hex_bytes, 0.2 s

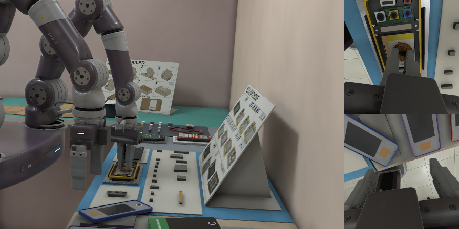R -168 333 964, 0 100 0, -18 0 -98, 94. L -123 425 1355, 0 100 0, 95 1 -32, 13. Base. Camera 455, 1 19 98, 100 -5 0

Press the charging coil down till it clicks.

8008008008008008000008138118077ED80F632DB4800800800
